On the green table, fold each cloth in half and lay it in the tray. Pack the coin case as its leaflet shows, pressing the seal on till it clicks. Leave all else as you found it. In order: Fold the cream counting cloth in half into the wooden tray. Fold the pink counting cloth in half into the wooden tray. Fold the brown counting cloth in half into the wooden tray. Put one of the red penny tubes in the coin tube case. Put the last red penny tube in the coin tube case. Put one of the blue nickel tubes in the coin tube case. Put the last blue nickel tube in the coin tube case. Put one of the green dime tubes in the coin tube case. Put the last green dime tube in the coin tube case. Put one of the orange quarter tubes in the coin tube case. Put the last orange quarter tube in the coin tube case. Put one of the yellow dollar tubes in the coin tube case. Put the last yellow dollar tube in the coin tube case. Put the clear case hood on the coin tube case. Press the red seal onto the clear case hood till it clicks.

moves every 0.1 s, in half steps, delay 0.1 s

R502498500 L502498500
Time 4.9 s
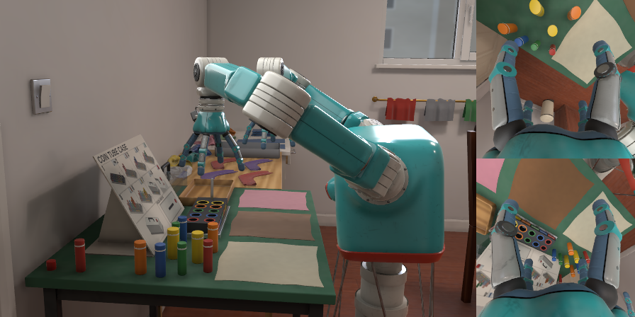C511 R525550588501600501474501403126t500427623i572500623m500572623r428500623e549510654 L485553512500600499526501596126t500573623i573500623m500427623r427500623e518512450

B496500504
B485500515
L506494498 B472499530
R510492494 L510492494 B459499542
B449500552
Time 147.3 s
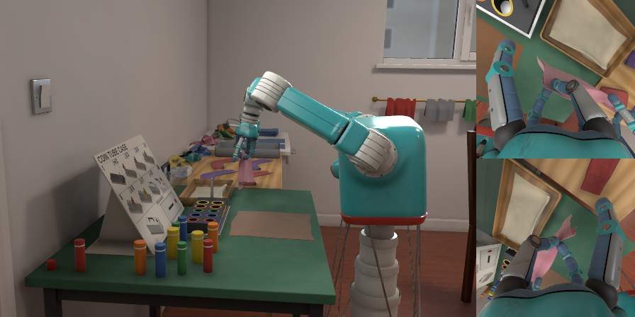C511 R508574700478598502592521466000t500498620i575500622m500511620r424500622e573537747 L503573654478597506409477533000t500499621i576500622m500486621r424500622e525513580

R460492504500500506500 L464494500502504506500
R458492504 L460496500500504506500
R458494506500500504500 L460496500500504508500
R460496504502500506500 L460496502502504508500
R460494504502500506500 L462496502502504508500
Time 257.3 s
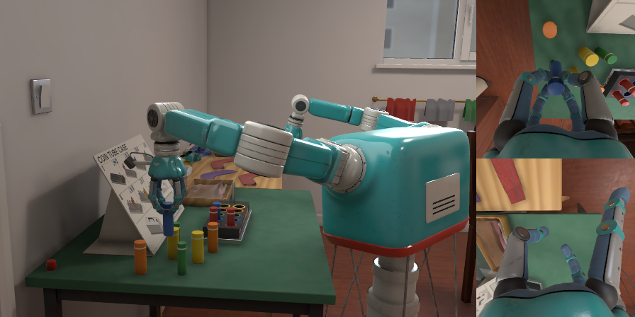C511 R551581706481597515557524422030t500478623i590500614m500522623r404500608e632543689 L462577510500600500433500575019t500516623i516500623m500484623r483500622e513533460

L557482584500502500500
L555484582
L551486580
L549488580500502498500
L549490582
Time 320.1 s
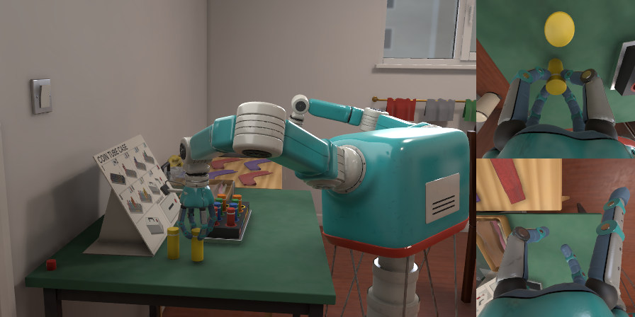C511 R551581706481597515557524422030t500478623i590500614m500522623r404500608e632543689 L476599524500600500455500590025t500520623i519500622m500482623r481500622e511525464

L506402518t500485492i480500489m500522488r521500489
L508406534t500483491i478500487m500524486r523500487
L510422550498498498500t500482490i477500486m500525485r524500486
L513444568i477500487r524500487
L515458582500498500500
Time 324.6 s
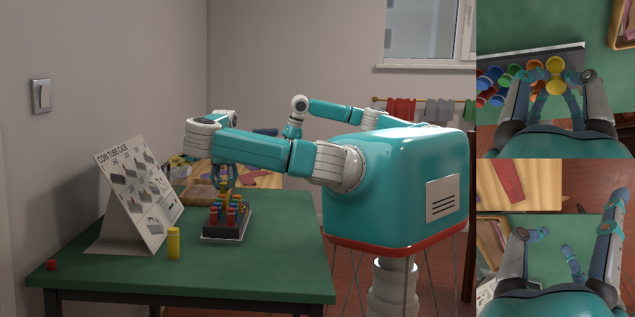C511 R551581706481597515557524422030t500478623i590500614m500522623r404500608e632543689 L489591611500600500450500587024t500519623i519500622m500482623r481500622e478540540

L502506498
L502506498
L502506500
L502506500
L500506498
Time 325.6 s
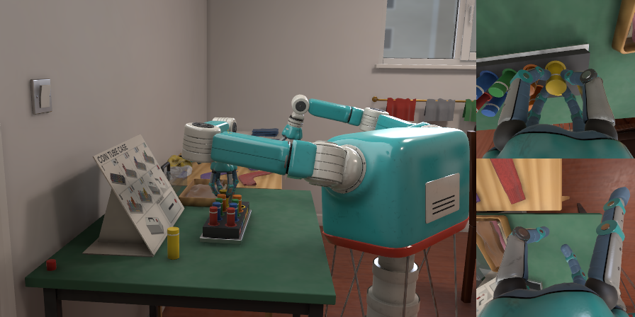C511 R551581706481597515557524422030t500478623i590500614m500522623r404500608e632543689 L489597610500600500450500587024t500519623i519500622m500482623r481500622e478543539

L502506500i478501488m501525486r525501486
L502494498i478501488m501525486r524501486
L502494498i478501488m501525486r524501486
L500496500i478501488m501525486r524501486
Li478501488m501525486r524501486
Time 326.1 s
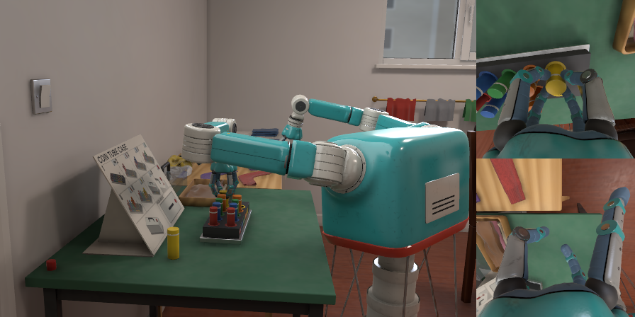C511 R551581707481597515557524422030t500478623i590500614m500522623r404500608e632543689 L489597610500600500450500587024t500519622i519500622m500482623r481500622e478543539

Li478501488m501525486r524501486
Li478501488m501525486r524501486
L502498498t500484492i480501490m501523488r522501488
Lt500493497i490501496m500511495r511501495
Lt500501500i501500500m500499500r499500500
Lt500502500i502500500m500498500r498500500
Lt500503500i503500500m500497500r497500500
Lt500503500i503500500m500497500r497500500
Lt500503500i503500500m500497500r497500500
Lm500496500r497500500
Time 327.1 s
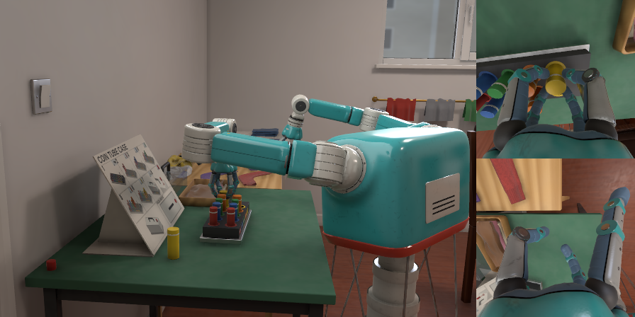C511 R551581706481597515557524422030t500478623i590500614m500522623r404500608e632543689 L489597610500600500450500587032t500523623i523500623m500478623r477500623e478544539

Li502500500
Lt500501500i502500500r498500500
Lt500501500
Lm500499500
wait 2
L500470500t500504501i504500501m500496500r496500501
L500444496
L496436480500498500500t500503500
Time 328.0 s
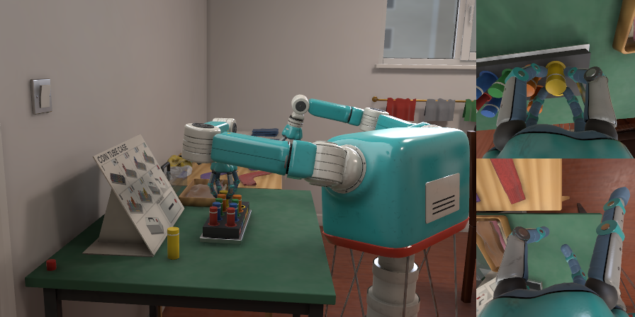C511 R551581706481597515557524422030t500478623i590500614m500522623r404500608e632543689 L489595611500600500450500587039t500526623i526500623m500473623r474500623e478543540

L490444458500496500500i502500500r498500500
L479458428500494500500
L473472406500494500500
L469486400500494500500
L469494402500494500500
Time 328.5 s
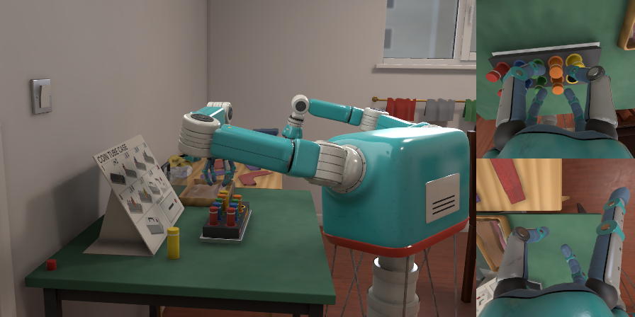C511 R551581707481597515557524422030t500478623i590500614m500522623r404500608e632543689 L486583599500600500447500585045t500529623i530500623m500470623r470500623e477537525

L469500406500494500500
L467500406500494500500
L467500406500494500500
L465500406500494500500
L465500406498494500500
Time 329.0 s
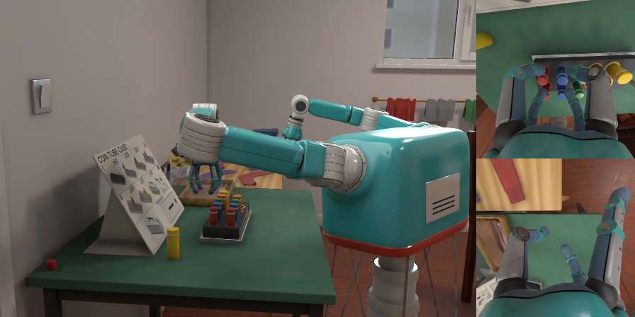C511 R551581706481597515557524422030t500478623i590500614m500522623r404500608e632543689 L477583573500600500442500582045t500529623i530500623m500470623r470500623e482534499

L465500408498494500500
L467504410500494500500
L465508410500494500500
L465518410500494500500
L465526416500494500500
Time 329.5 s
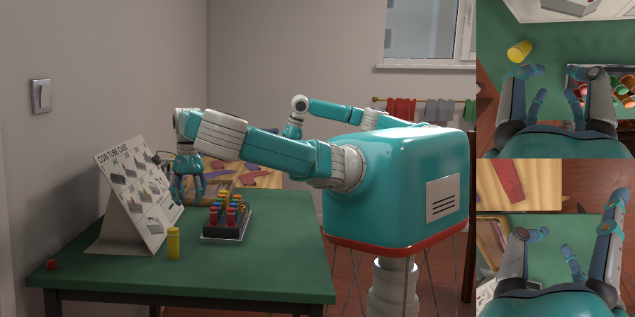C511 R551581706481597515557524422030t500478623i590500614m500522623r404500608e632543689 L467584546500600500437500578045t500529623i530500623m500470623r470500623e494530479

L469524430500494500500
L478518448500496500500
L490510472
hold
hold
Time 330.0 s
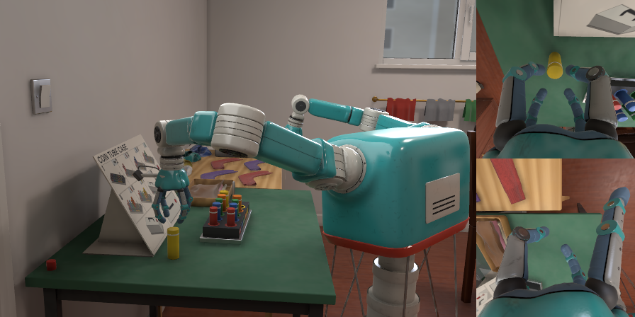C511 R551581706481597515557524422030t500478623i590500614m500522623r404500608e632543689 L460590530501600500434500575045t500529623i530500623m500470623r470500623e501527472

hold
hold
hold
L500498500
hold
hold
L502498500
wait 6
L500508496
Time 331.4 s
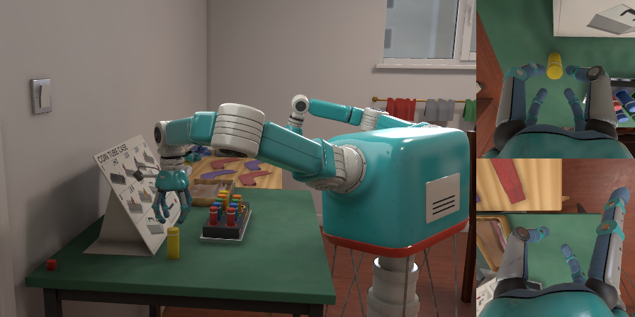C511 R551581706481597515557524422030t500478623i590500614m500522623r404500608e632543689 L460591530501600500434500575045t500529623i530500623m500470623r470500623e501527472

L500520496500498502500
L500532496
L500536498
L502534498
L502526498
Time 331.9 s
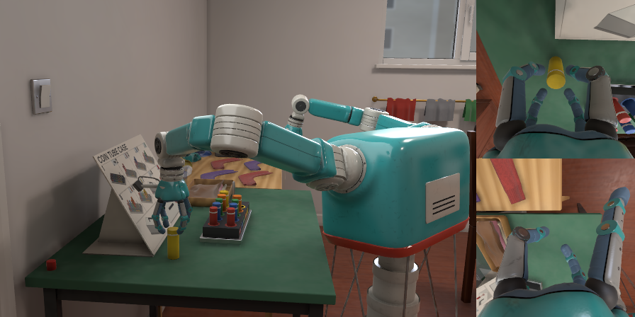C511 R551581706481597515557524422030t500478623i590500614m500522623r404500608e632543689 L460598530500600500434500575045t500529623i530500623m500470623r470500623e501527472

L502512498
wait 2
Lt500496500i495500500m500505500r505500500
Lt500495500
Li495500500m500505500r505500500
Lt500495500i494500500m500506500r506500500
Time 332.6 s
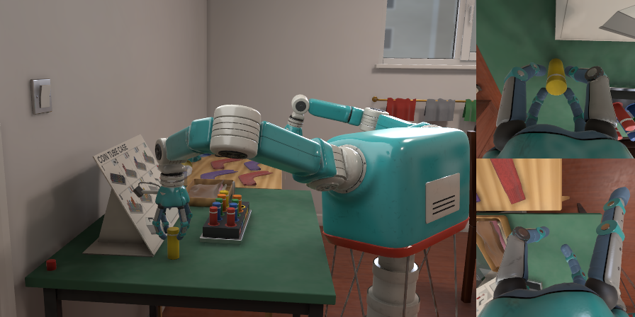C511 R551581706481597515557524422030t500478623i590500614m500522623r404500608e632543689 L460601529500600500434500575040t500526623i527500623m500473623r473500623e500528473

Lt500495500i494500500m500505500r505500500
Lt500495500i494500500m500506500r506500500
Lt500497500i494500500m500506500r506500500
Lt500501500i494500500m500506500r501500500
Lt500496498i494500497m500506497r506500497
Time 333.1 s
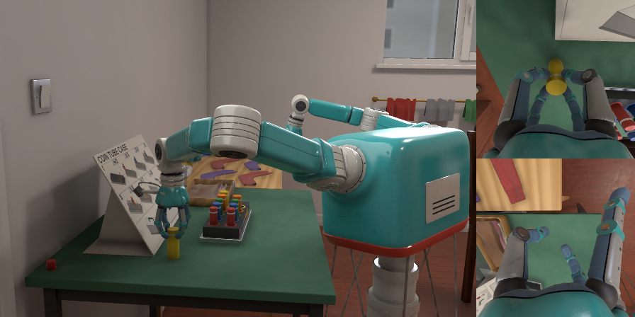C511 R551581706481597515557524422030t500478623i590500614m500522623r404500608e632543689 L460601530500600500434500575028t500521624i520500624m500480624r479500624e500528473

Lt500488495i484500492m500515492r516500492
Lt500481491i476500486m500523486r525500486
Lt500481490i475500484m500524485r527500484
Li475500485r526500485
hold
L500496500i476501486m500523487
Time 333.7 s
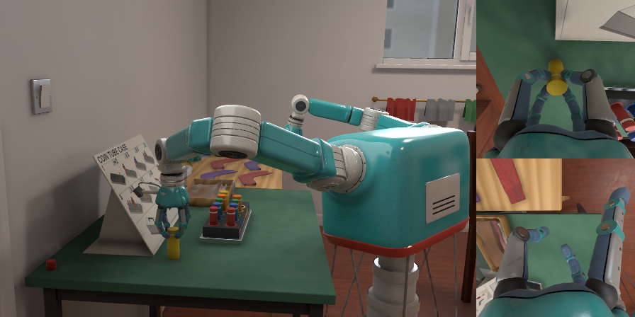C511 R551581706481597515557524422030t500478623i590500614m500522623r404500608e632543689 L460601529500600500434500575024t500520623i518500623m500482622r480500623e500528473

hold
hold
L500474500
L502446500
L506416506
L512400516502498500500e504500496
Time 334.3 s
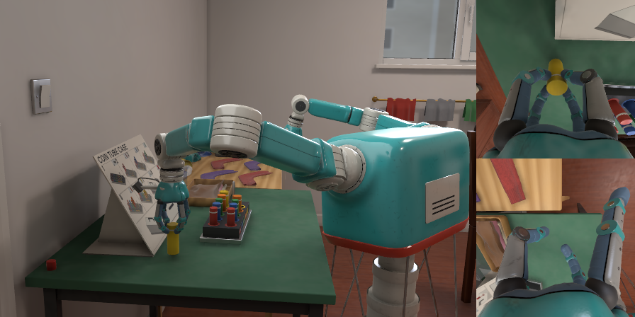C511 R551581706481597515557524422030t500478623i590500614m500522623r404500608e632543689 L460596530500600500434500575024t500520623i518500623m500482622r480500623e501527472

L518406532
L526422546500498500500
L535444562
L541460576500498500500i476501486m499523487r526501485
L547470586i476501486m499523487r526501485
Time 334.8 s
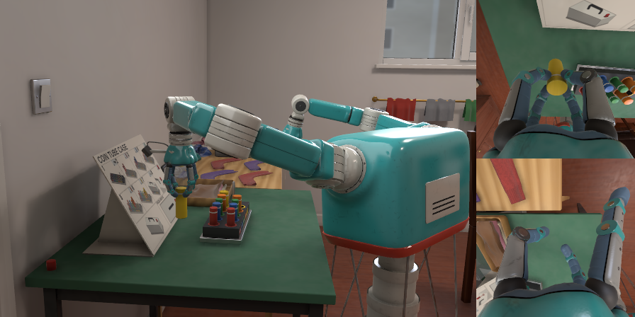C511 R551581706481597515557524422030t500478623i590500614m500522623r404500608e632543689 L465575540500600500432499574024t500520623i518500623m500482622r480500623e498528475

L551476594500498500500i476502486m499523487r526501485
L553482594500498500500i476502486m499523487r526502485
L551488590500498498500i476502486m499523487r526502485e457506580
L551490588500498498500i476502486m499523487r526502485e463504584
L551492588500498500500i476502486m499523487r526502485e469502588
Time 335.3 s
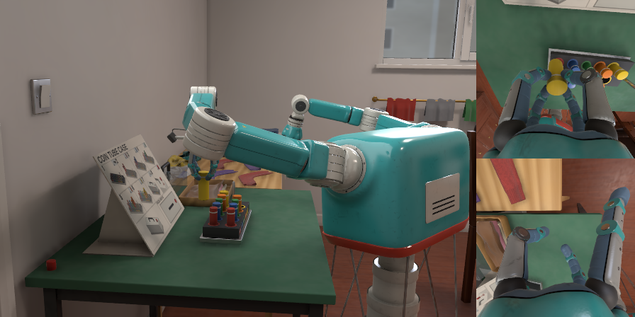C511 R551581706481597515557524422030t500478623i590500614m500522623r404500608e632543689 L478570565500600500431500572024t500520623i518500623m500482622r480500623e485531494

L551494588500496500500i476502486m499523487r526502485
L551494586i476502486m499523487r526502485
L549494586i476502486m499523487r526502485
L549496588502498500500i476502486m499523487r526502485
L549506588i476502486m498523487r526502485
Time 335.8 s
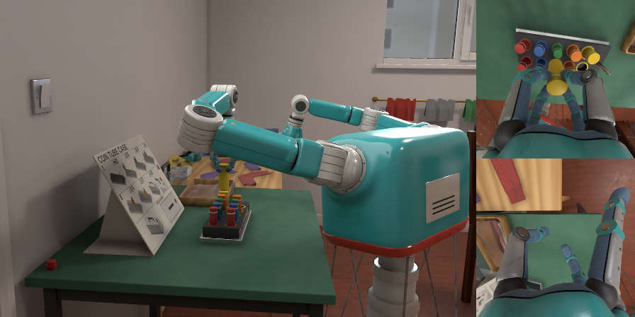C511 R551581706481597515557524422030t500478623i590500614m500522623r404500608e632543689 L491570589500600500430500571024t500520623i518500623m500482622r480500623e479532520

L547520584500498500500i476502486m498523487r526502485
L535546566500498500500i476502486m498523487r526502485
L522566542502498500500i476503486m498523487r526502485
L510568516502498500500i476503486m498523487r526503485
L504554502i476503486m498523487r526503485
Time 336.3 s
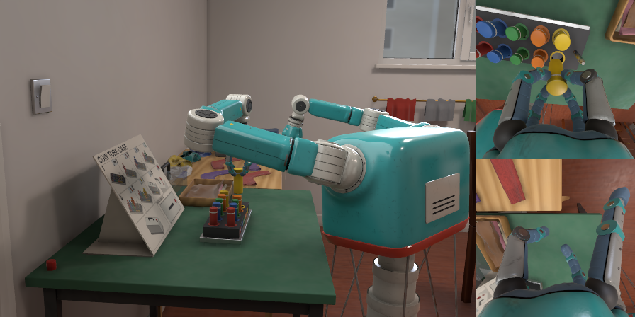C511 R551581707481597515557524422030t500478623i590500614m500522623r404500608e632543689 L501580608500600500428500569024t500520623i518500623m500482622r480500623e479536540

L502528498i476503486m498523487r526503485
Li476503486m498523487r526503485
Lt500481490i476503486m498523487r526503485
Li476503486m498523487r526503485
L500494498i476503486m498523487r526503485
Li476503486m498523487r526503485
L500494496i477503486m498522487r526503485
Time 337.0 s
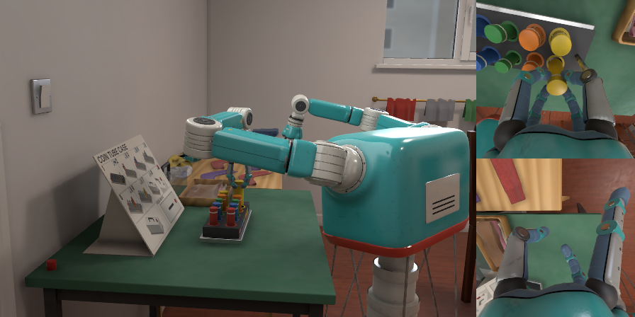C511 R551581706481597515557524422030t500478623i590500614m500522623r404500608e632543689 L502588609500600501428500569024t500520623i518500623m500482622r480500623e478540541

Li477503486m498522487r526503485
Li477503486m498522487r526503484
Li477503486m498522487r526503484
Li477503486m498522487r526503484
Li477503486m498522488r526503485
Li477503486m498522488r526503485
Li477503486m498522488r526503485
Li477504487m498522488r526503485
Li477504487m498522488r526503485
Li477504487m497522488r526504485
Li477504487m497522488r526504485
L502500500i477504487m497522488r526504485
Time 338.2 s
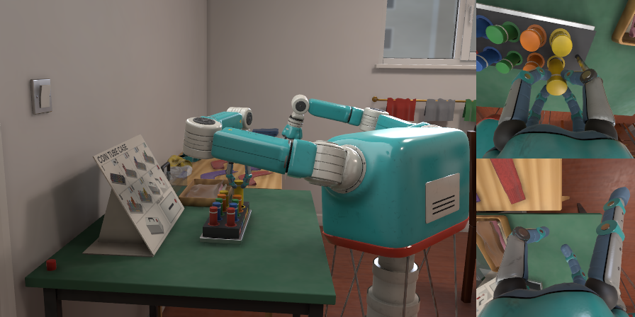C511 R551581706481597515557524422030t500478623i590500614m500522623r404500608e632543689 L501588609500600501428500569024t500520623i518500623m500482623r480500623e478540540

L502502500i477504487m497522488r527504485
L502502500i477504487m497522488r527504485
L502502500i477504487m497522488r527504485
L502502498i477504486m497522487r527504484
L502504498i477504486m497522488r527504484
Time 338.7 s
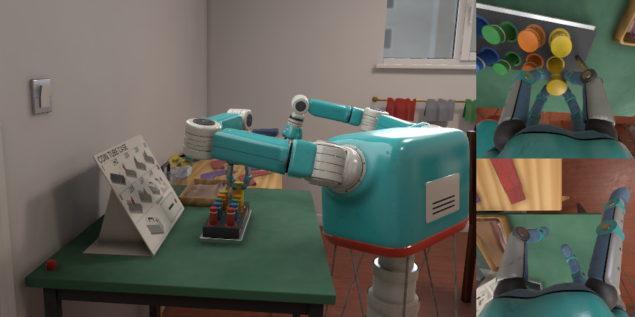C511 R551581706481597515557524422030t500478623i590500614m500522623r404500608e632543689 L501589609500600501428500569024t500520623i518500623m500482623r480500623e478541541

L500504498i477504486m497522488r527504484
L502506498i477504486m497522488r527504484
L502506498i477504486m497522488r527504484
L502506498i477504486m497521488r527504484
L500506500i477504486m497521488r527504484
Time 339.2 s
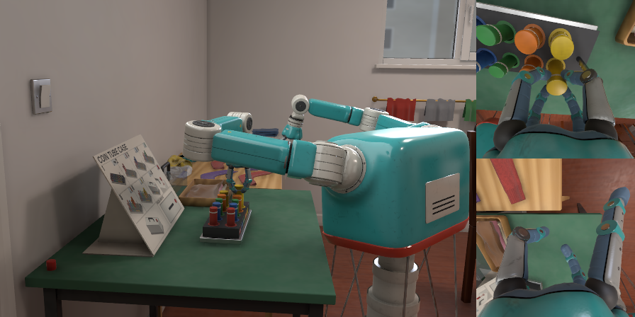C511 R551581706481597515557524422030t500478623i590500614m500522623r404500608e632543689 L502592609500600501428500569024t500520623i518500623m500482623r480500623e478542540

L500506500i477504486m497521488r527504484
L502506498i477504487m497521488r527504484
L502506498t499481489i477504487m497521488r527504484
L502506498i477504487m497521488r527504484
L502506500i477504487m497521489r527504484
